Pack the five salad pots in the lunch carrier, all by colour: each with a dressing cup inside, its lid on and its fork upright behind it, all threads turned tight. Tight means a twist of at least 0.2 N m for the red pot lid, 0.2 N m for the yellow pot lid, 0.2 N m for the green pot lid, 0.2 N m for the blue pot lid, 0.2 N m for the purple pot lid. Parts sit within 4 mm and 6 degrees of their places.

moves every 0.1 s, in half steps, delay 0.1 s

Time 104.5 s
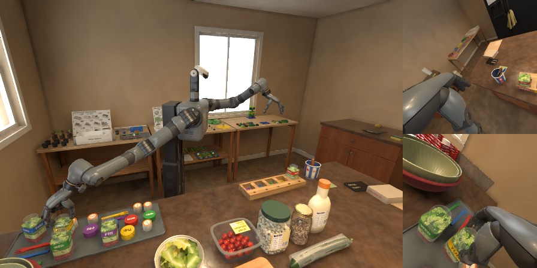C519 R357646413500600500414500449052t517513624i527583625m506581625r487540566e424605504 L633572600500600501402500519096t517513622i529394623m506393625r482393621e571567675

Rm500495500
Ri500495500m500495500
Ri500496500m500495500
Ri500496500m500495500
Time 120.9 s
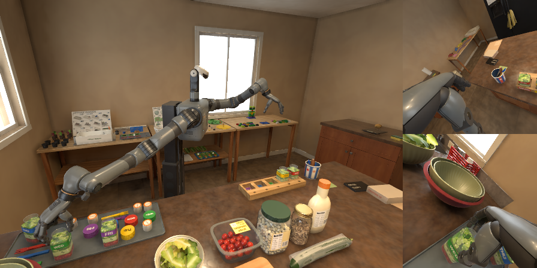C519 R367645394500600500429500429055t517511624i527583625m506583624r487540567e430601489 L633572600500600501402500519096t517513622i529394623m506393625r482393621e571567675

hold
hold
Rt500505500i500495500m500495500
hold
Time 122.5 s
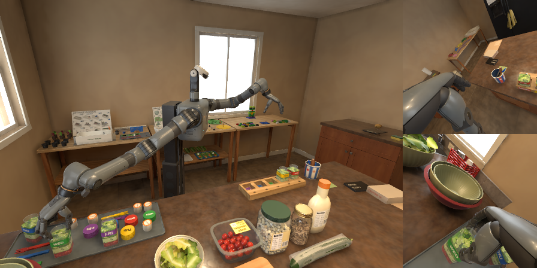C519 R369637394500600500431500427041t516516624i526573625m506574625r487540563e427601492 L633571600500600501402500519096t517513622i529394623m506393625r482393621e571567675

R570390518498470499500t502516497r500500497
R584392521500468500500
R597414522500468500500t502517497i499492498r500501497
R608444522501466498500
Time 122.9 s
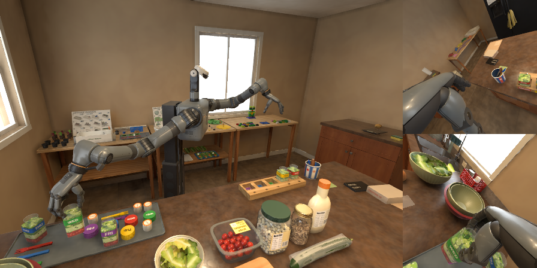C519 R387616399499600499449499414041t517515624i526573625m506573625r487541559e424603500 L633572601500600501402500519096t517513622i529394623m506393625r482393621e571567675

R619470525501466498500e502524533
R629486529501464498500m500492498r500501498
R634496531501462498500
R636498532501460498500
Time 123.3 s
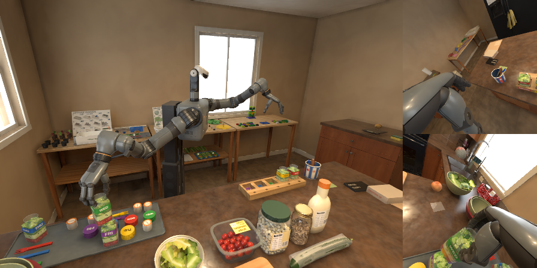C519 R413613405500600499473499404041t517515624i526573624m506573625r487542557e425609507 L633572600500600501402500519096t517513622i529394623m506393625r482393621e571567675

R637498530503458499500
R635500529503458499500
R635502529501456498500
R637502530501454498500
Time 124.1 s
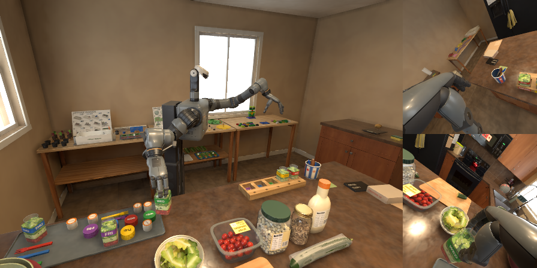C519 R470613419499600500537500407041t517515624i526573624m506573625r487542556e432617508 L633572600500600501402500519096t517513622i529394623m506393625r482393621e571567675

R637500530501448498500
R636500532501448498500
R636500532501448498500
R634498531501448498500
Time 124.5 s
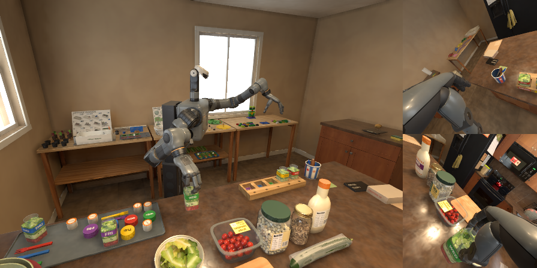C519 R495614425499600500565501424041t517515624i526573624m506573625r487542556e435618502 L633572600500600501402500519096t517513622i529394623m506393625r482393621e571567675

R633498533499448497500
R631500538499450497500
R628500546501450498500
R626498556501450498500
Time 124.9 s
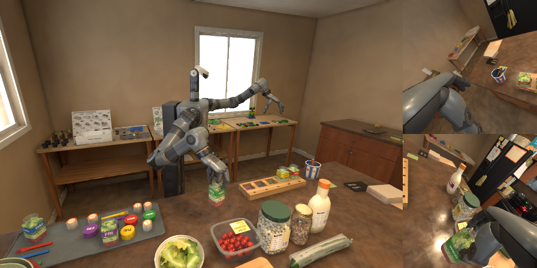C519 R526615435499600501591501458041t517515624i526573624m506573625r487542556e445616488 L633572600500600501402500519096t517513622i529394623m506393625r482393621e571567675

R622498565499452497500
R617500574499452497500
R611500582501454498500
R604498588500456500500
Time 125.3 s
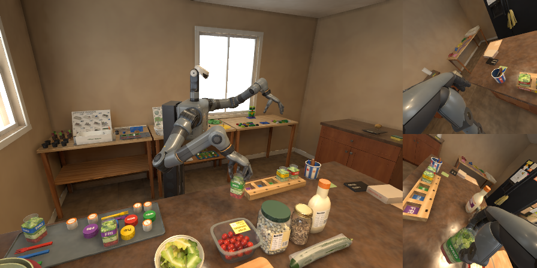C519 R551615451499600500600501492041t517515624i526573624m506573625r487542556e456614477 L633572600500600501402500519096t517513622i529394623m506393625r482393621e571567675

R600502593501458498500
R597506596501458498500
R595514599501460498500
R594522597501462498500
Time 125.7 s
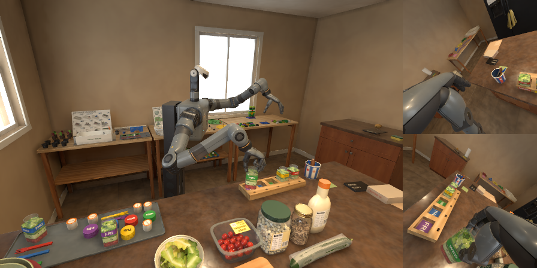C519 R569616469498600500598502519041t517515624i526573624m506573625r487542556e467611471 L633572600500600501402500519096t517513622i529394623m506393625r482393621e571567675

R594528597501462498500
R594530597501464498500
R594530599501466498500
R594532599501468498500
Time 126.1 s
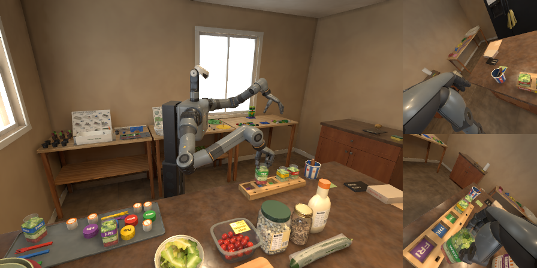C519 R588623489498600500589502545041t517515624i526573624m506573625r487542556e485609467 L633572600500600501402500519096t517513622i529394623m506393625r482393621e571567675

R593532596502468496500
R588530592502470496500
R575532580501474498500
R554538559501480498500
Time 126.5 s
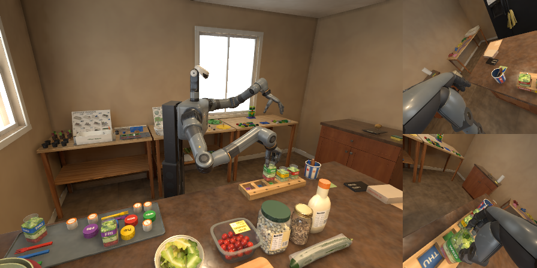C519 R608631511498600500575502566041t517515624i526573624m506573625r487542556e511610473 L634572600500600501402500519096t517513622i529394623m506393625r482393621e571567675

R531532534501488498500
R514514514
R504500502
hold
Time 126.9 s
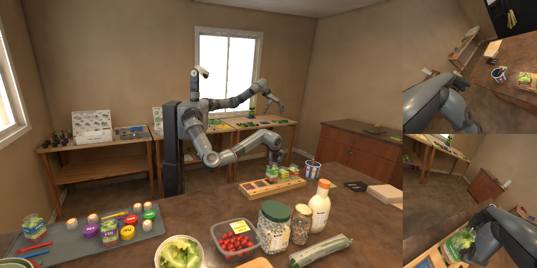C519 R612636516498600500572502570041t517515624i526573624m506573625r487542556e515611475 L634572600500600501402500519096t517513622i529394623m506393625r482393621e571567675

hold
R502510501499500497500
R503522499
R501530498
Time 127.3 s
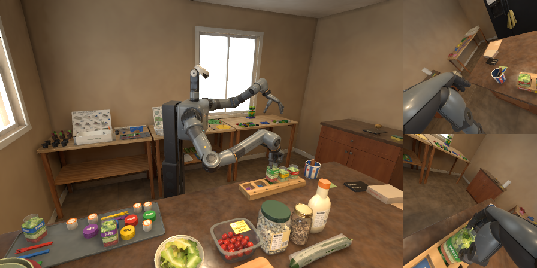C519 R613638515500600499572501570041t517515624i526573624m506573625r487542556e514612476 L634572600500600501402500519096t517513622i529394623m506393625r482393621e571567675

R500528500
R499528502
R500526500
R500522500i500492499m500491497r500501500
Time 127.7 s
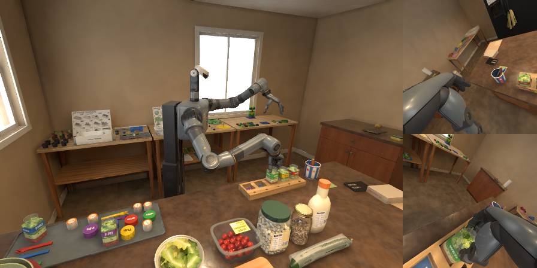C519 R613644515500600499572501570041t517515624i526573624m506573625r487542556e514613476 L634572600500600501402500519096t517513622i529394623m506393625r482393621e571567675

R500518500
R498510499
hold
hold
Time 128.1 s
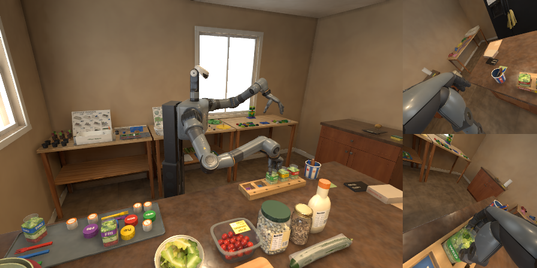C519 R613647515500600499572501570041t517515624i526573625m506573625r486543556e513614477 L634572600500600501402500519096t517513622i529394623m506393625r482393621e571567675

R500500500t501509499i500496499m500495498 L492508536
R500498500t500499500i500499500m500499500 L487516575
R499494502i500501500m500501500 L481522605
R497486501t500498500i500502500m500502500 L478524618
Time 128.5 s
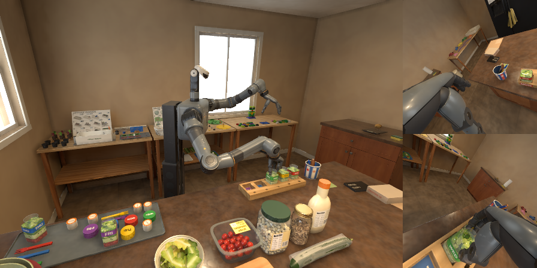C519 R613647515500600499572501570044t517514624i526574625m506574625r486543556e513614477 L632574610500600501402500519096t517513622i529394623m506393625r482393621e566568681

R493464495t500499500i500502500m500502500 L476526622
R486446486500504500500t500498500i500503500m500503500 L478526618500500500500
R476452473500510500500t500493500i501509500m500509500r500498504 L481522600e393452560
R467472465500516500500t500494500i501510500m500510500r500497506 L482518581
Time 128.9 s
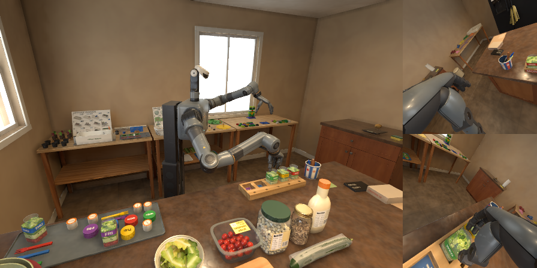C519 R611639514500600499573501568048t517512624i526577625m506577625r486543557e513612475 L626580636500600500402500519096t517513622i529394623m506393625r482393621e545566699

R465482460502518501500t500497500i501507500r500498507 L485516569e435492527
R451484441502524501500r500499506e436500482 L487516568e465552518
R429488419500534500500r500500504e407500479 L490518572e473574513
R413490406500540500500e386498482 L491514555e480550507
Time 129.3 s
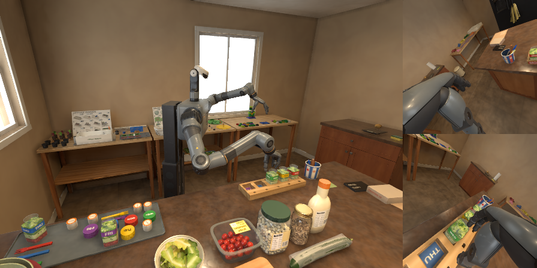C519 R599634500500600500585500552061t517508624i527585625m506586625r487540565e496612470 L623583652500600500402500520096t517513622i529394623m506393625r482393621e529569706

R409488400500544500500r500500501e385494492 L492506525
R408488398502548501500r500500501e391496503
R410490398501550503500e397500514 L499498497500500500500
R412492399501554503500 L503500499
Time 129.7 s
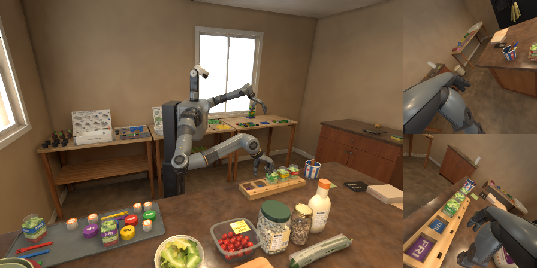C519 R582632481501600500597499525061t517508624i527585625m506586625r487540566e478611469 L622584655500600500402500520096t517513622i529394623m506393625r482393621e528571707

R411490401499556502500
R410490403499558502500 L501502503
R407490404499558502500
R403490404500558500500
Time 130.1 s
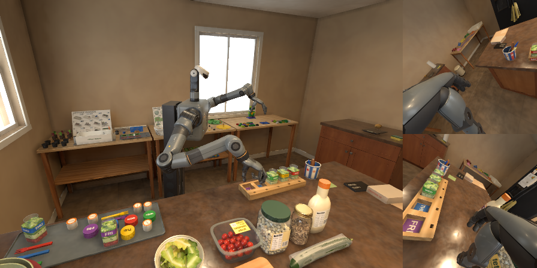C519 R561629457500600500598500478061t517508624i527585625m506586625r487540567e455612477 L622584656500600500402500520096t517513622i529394623m506393625r482393621e528572707

R399490409502558501500
R393492418501556503500
R390492425499552502500
R385490433499548502500
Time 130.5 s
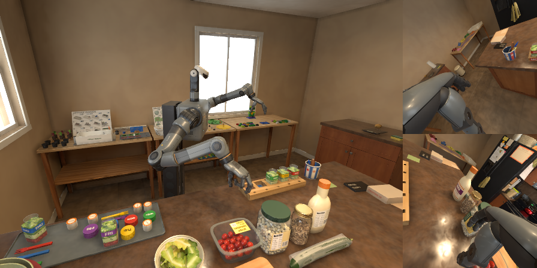C519 R542627441501600500584500445061t517508624i527585625m506586625r487540567e446614484 L622584655500600500402500520096t517513622i529394623m506393625r482393621e528572707

R378490439500546500500
R375492447502542501500
R377492452501540503500
R391494460499534502500
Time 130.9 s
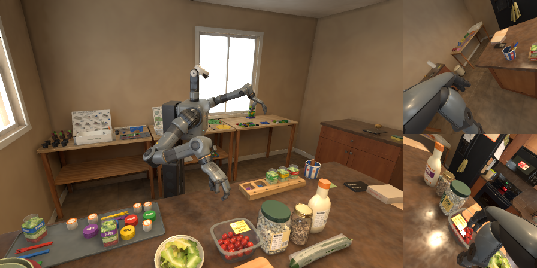C519 R517624428501600500562500422061t517508624i527585625m506586625r487540567e437614494 L622584656500600500402500520096t517513622i529394623m506393625r482393621e528572707

R414494467500526500500
R446496480500516500500
R478500491
hold
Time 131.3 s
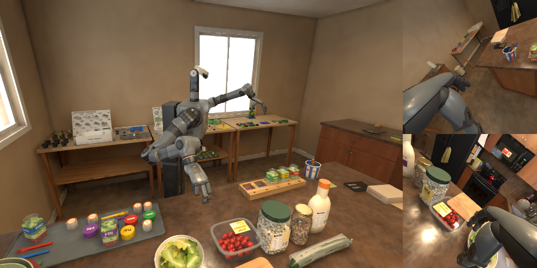C519 R501622422501600500548499412061t517508624i527585625m506586625r487540567e432614501 L622584656500600500402500520096t517513622i529394623m506393625r482393621e528572707

hold
hold
hold
B500500498
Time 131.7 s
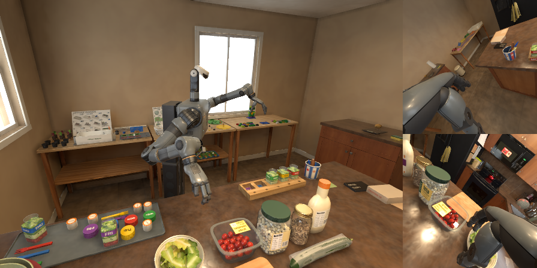C519 R501623422501600500548499412061t517508624i527585625m506586625r487540567e432614501 L622584656500600500402500520096t517513622i529394623m506393625r482393621e528572707

B500500489
B500500474
R498500499 L501500498 B500500456
R496502498 L500500496 B500500443
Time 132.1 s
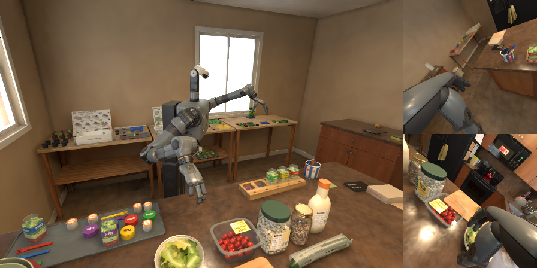C519 R491622421501600500542499409061t517508624i527585625m506586625r487540567e427614504 L626584646500600500403500526096t517513622i529394623m506393625r482393621e536572703

R496502498 L500498494 B500500434
R496500498 B500500429
B500500429
B500500432
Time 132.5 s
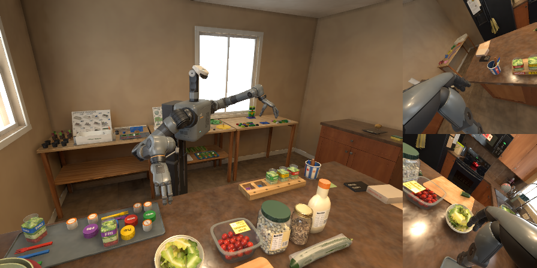C519 R461623421501600500526499403061t517508624i527585625m506586625r487540567e415614513 L635584618500600500409500542096t517513622i529394623m506393625r482393621e553571693

B500500439
B500500450
R502500501 L499500502 B500500465
B500500482
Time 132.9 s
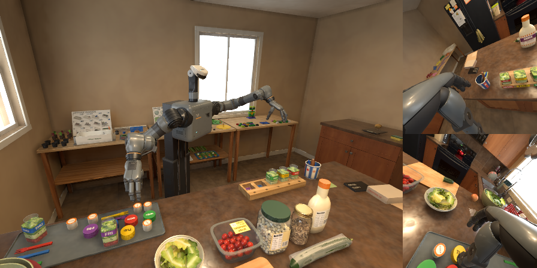C519 R433623427501600500509499400061t517508624i527585625m506586625r487540567e403614526 L638584591500600500418500557096t517513622i529394623m506393625r482393621e571571677

R504500502 L500500504
R504498500
hold
R500500500
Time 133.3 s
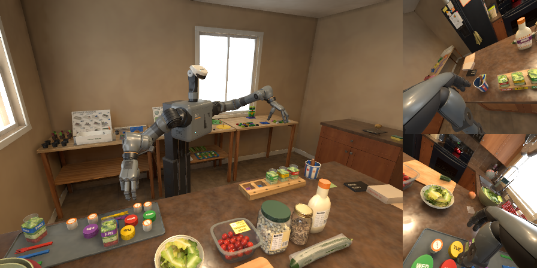C519 R431622428501600499507499400061t517508624i527585625m506586625r487540567e401614528 L638584589500600500419500559096t517513622i529394623m506393625r482393621e574571674

L500500500
hold
R500500500
hold
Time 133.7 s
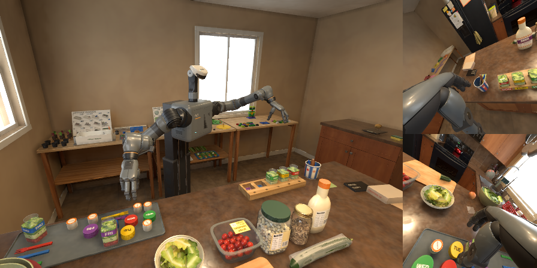C519 R431623427501600499507499400061t517508624i527585625m506586625r487540567e401614528 L638584589500600500419500559096t517513622i529394623m506393625r482393621e574572675

L500500500
hold
R477502497500504500500t500497500i500504500m500503500
R437506491500510500500
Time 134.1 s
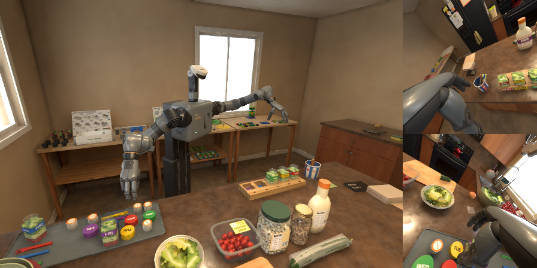C519 R429623427501600499506499400062t517507624i527586625m506586625r487540567e401614528 L638584589500600500419500559096t517513622i529394623m506393625r482393621e574572675

R398510486500518500500
R372514485500524500500
R364514483500526500500
R360514482500530500500
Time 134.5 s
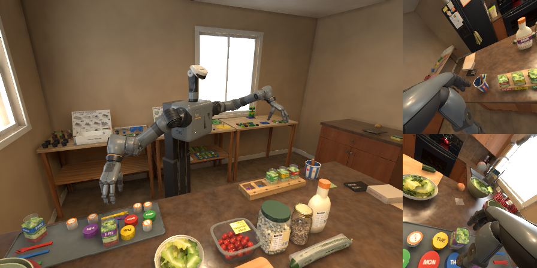C519 R408625424501600500493500400067t517505624i527589625m506588625r487540567e400613530 L638584589500600500419500559096t517513622i529394623m506393625r482393621e574572675

R360514482501534503500
R360514482501536503500
R363512481499536502500
R361514480499536502500
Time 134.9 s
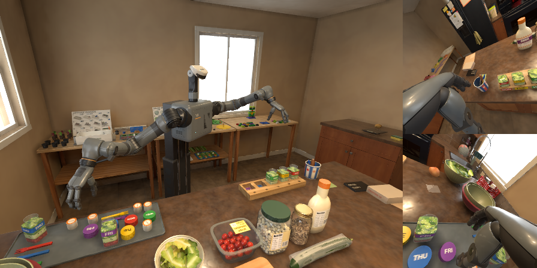C519 R375628419501600500466500406067t517505624i527589625m506589625r487540567e398610525 L638584589500600500419500559096t517513622i529394623m506393625r482393621e574572675

R360514482501536503500
R360514482499534502500
R363514481499530502500
R366512480499528502500
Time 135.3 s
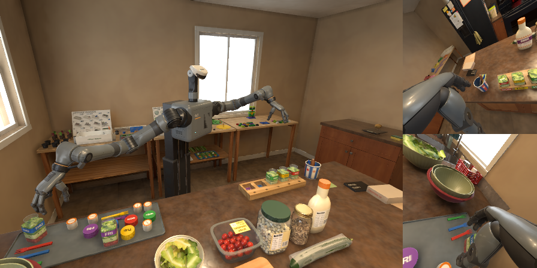C519 R345631415501600501444501417067t517505624i527589625m506589625r487540567e396603514 L638584589500600500419500559096t517513622i529394623m506393625r482393621e574572675

R382514482499524502500
R411522485501516503500
R443520492500510504500
R474508496
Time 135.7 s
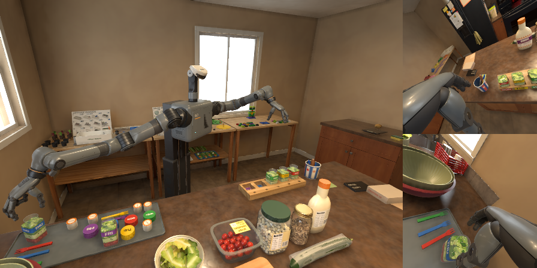C519 R326635412502600501434502424067t517505624i527589625m506589625r487540567e397594502 L638584589500600500419500559096t517513622i529394623m506393625r482393621e574572675

hold
L501500503
hold
hold
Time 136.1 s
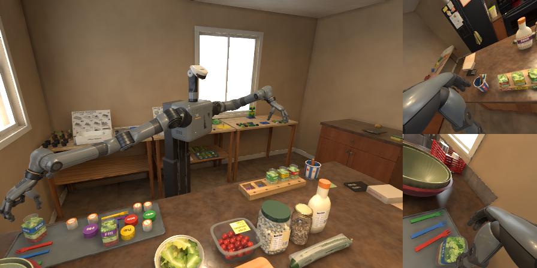C519 R324635412500600501434500425067t517505624i527589625m506589625r487540567e398592499 L638584589500600500419500559096t517513622i529394623m506393625r482393621e574572675

hold
R501500498
R501500498
hold
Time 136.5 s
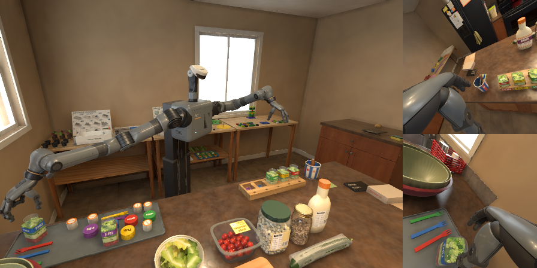C519 R324635411500600501434500425067t517505624i527589625m506589625r487540567e398592499 L638584589500600500419500559096t517513622i529394623m506393625r482393621e574572675

hold
R504506502t500505500i500495500m500495500
R507514505
R506526507m500495500
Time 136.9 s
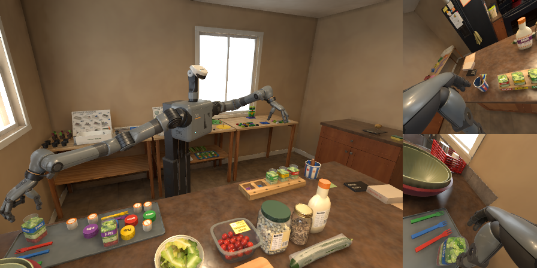C519 R325636411500600500434500425063t517507624i527586625m506586625r487540567e398593499 L638584589500600500419500559096t517513622i529394623m506393625r482393621e574572675

R505532509i500499500m500499500
R504536506498500499500t500507500i500497500m500496499r500500498
R502538501t500501500i500499500m500499500r500499500
R501530498t500507500i500496500m500496500r500500499
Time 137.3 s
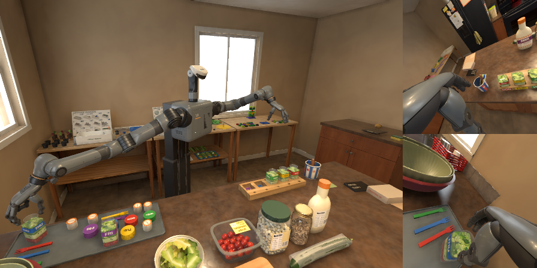C519 R326644413500600500434500425053t517513624i527583625m506582624r487540566e399597501 L638584589500600500419500559096t517513622i529394623m506393625r482393621e574572675

R500518500t500498500i500501500m500501500r500500501
R499508502i500501500
Rt500496500
Rt500498500m500502500
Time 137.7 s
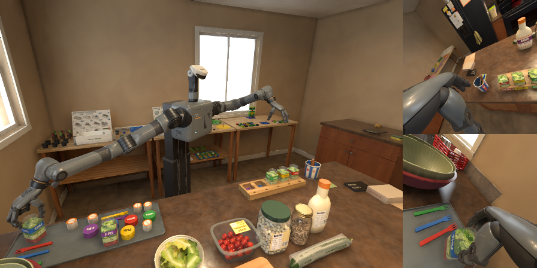C519 R326646413500600500434500425054t517512624i527583625m506582624r487540566e399598500 L638584589500600500419500559096t517513622i529394623m506393625r482393621e574572675

hold
Rt500503500i500497500m500498501
Rt500505500i500495500m500496501
Rm500495500
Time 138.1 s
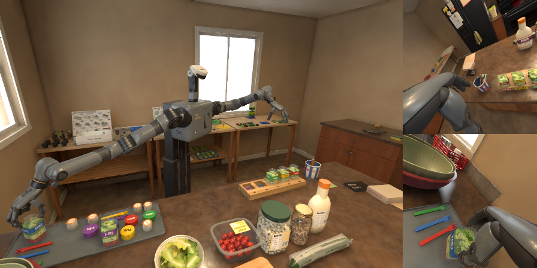C519 R326646413500600500434500425054t517512624i527582625m506582625r487540567e399598500 L638584589500600500419500559096t517513622i529394623m506393625r482393621e574572675

R500502500t500504500i500495500m500495500
Rt500499500i500495500m500494500
Ri500495500m500495500
Ri499495500m500495500
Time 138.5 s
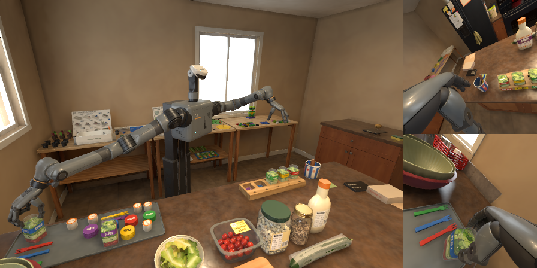C519 R326646413500600500434500425046t517514624i526576625m506576625r487540567e399598500 L638584589500600500419500559096t517513622i529394623m506393625r482393621e574572675

Ri500500499m500495500
Ri500501500m500495500
Rt500502500i500499500m500499500
Rt500508499i500495500m500498499r500500499
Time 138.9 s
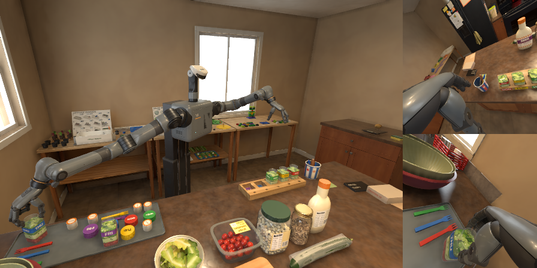C519 R326646413500600500434500425045t517512624i526575625m506572625r487540567e399598500 L638584589500600500419500559096t517513622i529394623m506393625r482393621e574572675

Rt501515498i499492499m500495498r500500497
R500496500t501518498i499492499m500493498
R506472500r500500497
R520444499500496500500t501517498i499490498m500491498r500500497
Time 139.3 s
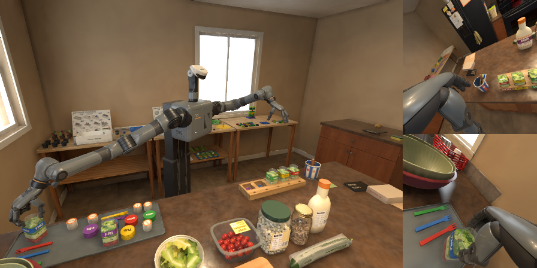C519 R326645413500600500434500425042t517515624i526573625m506572625r487540564e399598501 L638584589500600500419500559096t517513622i529394623m506393625r482393621e574572675

R552430500500490500500r500500497e484508545
R585432502500484500500t501515498i499490498m500492498r500500497e485518557
R611436504500480500500t501517497m500492497r500500497
R624440503501478498500
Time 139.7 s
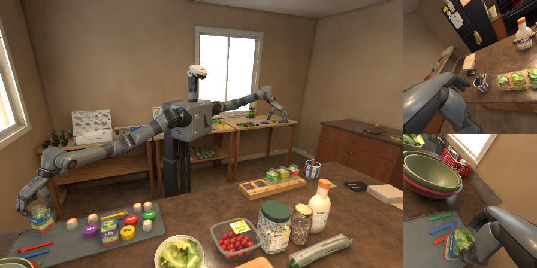C519 R339632413500600500440500420041t517515624i526573625m506572625r487540560e396600509 L638584589500600500419500559096t517513622i529394623m506393625r482393621e574572675

R631444502501476498500r500501498
R632446500501476498500m500492498
R632446500501476498500
R634446501501474498500r500501499
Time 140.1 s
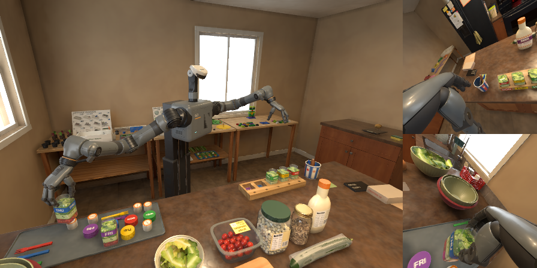C519 R370620414500600500456500410041t516514624i526572625m506572625r487541558e396606518 L638584589500600500419500559096t517513622i529394623m506393625r482393621e574572675

R637458502501472498500e501504503
R640474501501472498500e503506499
R642486502501472498500e507510494
R643494500501470498500
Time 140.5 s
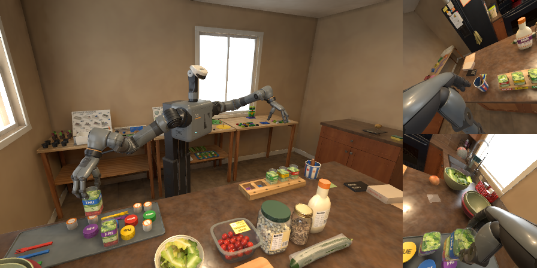C519 R399614415500600500475500403041t516514624i526572625m506572625r487542557e397607519 L638584589500600500419500559096t517513622i529394623m506393625r482393621e574572675

R644498501501468498500
R644498501501468498500
R644498502501466498500
R642498502499466497500
